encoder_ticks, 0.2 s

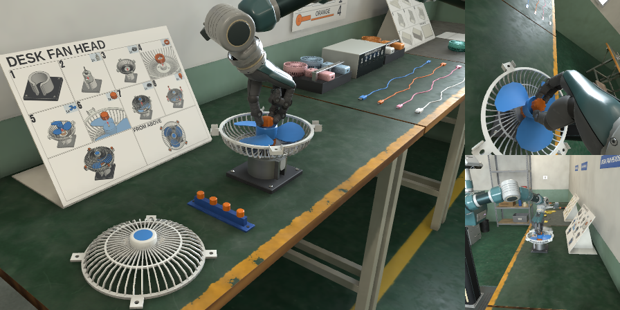R joints 107 -1 -118 73 110 -106 171, 522 19 133, 0 -1 -100, -27 -96 1, 19, tips 15 30 124, 24 64 125, 7 63 125, -10 43 56, -22 41 51. Torso joints 623. Base. Camera -6 750 478, 58 -69 -43, -76 -65 2
3265,2034,702,2877,3296,839,3993,19,15,30,124,24,64,125,7,63,125,-10,43,56,-22,41,51,623,0,0,2048

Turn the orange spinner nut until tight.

3265,2034,702,2880,3296,840,3992,4,18,42,120,23,57,123,6,58,123,-10,43,56,-21,41,51,623,0,0,2048
